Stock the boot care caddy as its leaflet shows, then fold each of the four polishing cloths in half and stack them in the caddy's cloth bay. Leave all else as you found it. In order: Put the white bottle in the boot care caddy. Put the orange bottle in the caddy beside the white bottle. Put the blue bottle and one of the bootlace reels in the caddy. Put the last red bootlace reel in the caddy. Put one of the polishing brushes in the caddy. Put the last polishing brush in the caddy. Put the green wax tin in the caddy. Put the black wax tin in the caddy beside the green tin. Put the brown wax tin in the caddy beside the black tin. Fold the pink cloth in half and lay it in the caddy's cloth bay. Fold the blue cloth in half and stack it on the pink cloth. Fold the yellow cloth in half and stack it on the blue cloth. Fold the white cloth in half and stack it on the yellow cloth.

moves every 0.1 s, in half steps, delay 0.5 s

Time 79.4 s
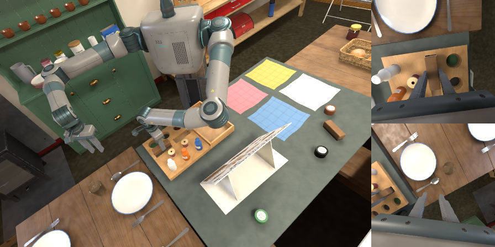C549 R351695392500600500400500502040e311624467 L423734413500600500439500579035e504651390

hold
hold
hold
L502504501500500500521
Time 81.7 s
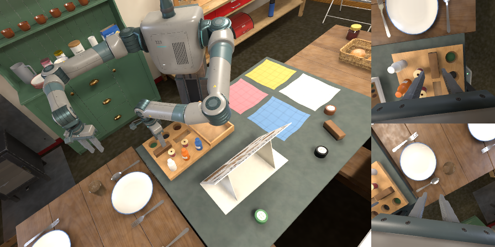C549 R351695392500600500400500502040e311624467 L428718412500600500438500578056e511641386

L632480492501484498500e636478520
L634480491501484498500e638480529
L634480493500486498500
L634480493500486500500
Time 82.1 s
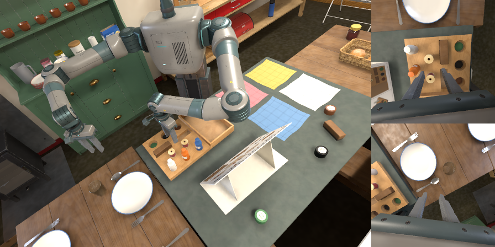C549 R352695391500600500400500502040e311624467 L449713410499600499432500573056e533638385

L634480491500486500500
L634480491500484500500
L632480492500486498500
L632480492500486498500
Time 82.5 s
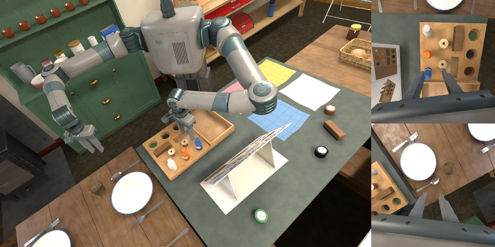C549 R351696392500600500400500502040e311624467 L471709408500600500425500567056e557634390

L632482494500486498500e621470595
L631484498501484498500
L631490506501482498500
L631496515500480500500
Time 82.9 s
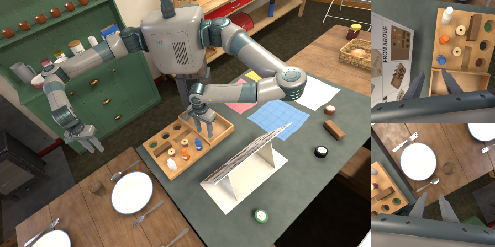C549 R352695392500600500400500502040e311624467 L494706407499600499420499560056e582631401

L630500521500480500500
L631502525500480500500
L631502525500480498500
L631504525500478498500
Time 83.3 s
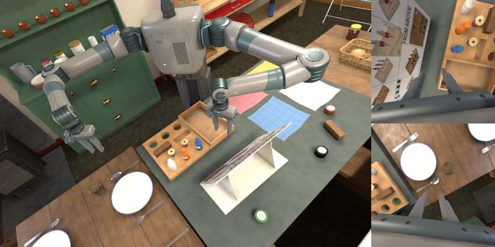C549 R352695392500600500400500502040e311624467 L516703405500600500415500553056e603626419

L629504525500478498500
L630504527500478498500
L629504525500478498500
L631504525500478498500e527484623
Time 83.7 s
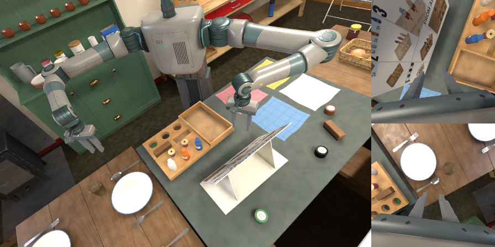C549 R352695392500600500400500502040e311624467 L539703409499600500409499542056e619624444

L630506521500478500500e518490613
L629512515500478500500
L629516509500476500503
L630520504500476498500
